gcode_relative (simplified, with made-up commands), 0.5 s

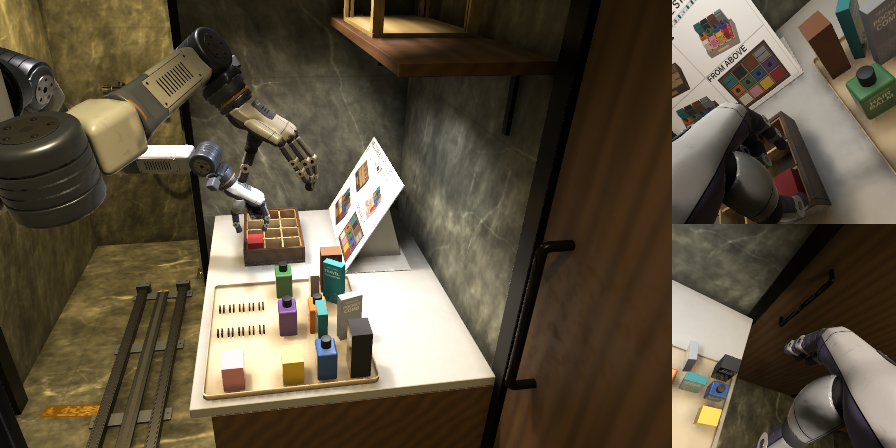R 587 91 447, 0 0 -100, 100 0 0, 96, tips 15 -12 123, 21 106 124, 4 106 125, -13 107 122, -28 104 102. L 435 477 135, -2 0 -100, -97 -25 2, 34, tips 15 -13 124, 15 -80 126, 7 -44 74, -10 -40 65, -21 -39 59. Base. Camera 743 -685 772, -6 88 -47, 100 8 1

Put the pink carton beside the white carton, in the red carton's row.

T2 G91 G1 X12.9 Y-112.7 Z-9.0 A0.0 B0.0 C0.0 S34.3
